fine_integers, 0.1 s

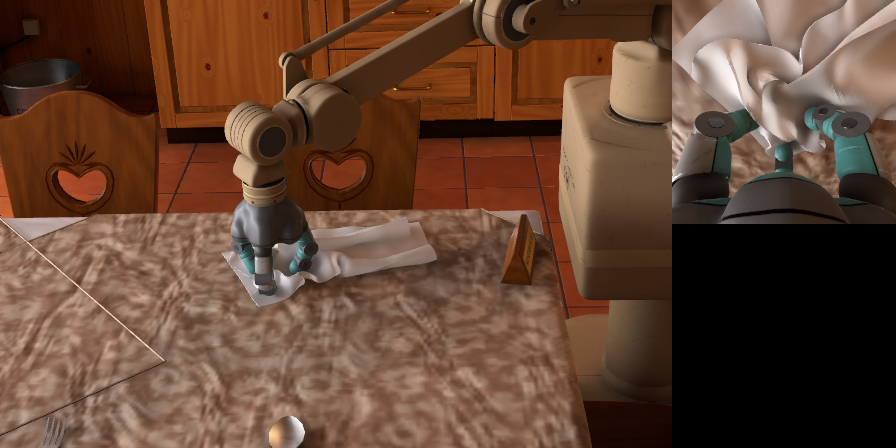R 648 471 791, -1 -4 -100, -83 56 -2, 51, tips 0 -36 119, 31 18 119, -32 18 119. Camera 424 1849 1603, 8 -88 -47, -100 -7 -5
64838,47092,79069,14669,-27508,467,5080,0,-3566,11934,3062,1768,11916,-3150,1819,11899

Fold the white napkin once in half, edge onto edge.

64789,46818,79013,14661,-27495,491,5926,0,-3766,11934,3262,1868,11916,-3750,2219,11999
